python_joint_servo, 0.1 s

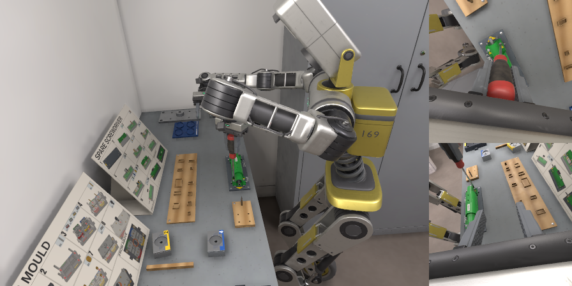R joints 72 33 -61 41 128 -99 -94, 544 -189 192, -21 86 -47, 97 24 0, 50. L joints 118 19 -115 111 -69 68 -29, 361 36 181, 0 0 -100, 93 -37 0, 29. Torso joints 392. Base. Camera 128 903 758, 28 -81 -52, -96 -29 -7
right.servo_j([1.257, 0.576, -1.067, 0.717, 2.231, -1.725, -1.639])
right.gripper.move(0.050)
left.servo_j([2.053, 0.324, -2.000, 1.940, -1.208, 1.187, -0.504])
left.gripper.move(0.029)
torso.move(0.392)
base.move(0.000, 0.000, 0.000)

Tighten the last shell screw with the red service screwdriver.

right.servo_j([1.256, 0.575, -1.067, 0.715, 2.231, -1.724, -1.642])
left.servo_j([2.108, 0.301, -2.065, 1.939, -1.158, 1.126, -0.011])
left.gripper.move(0.022)
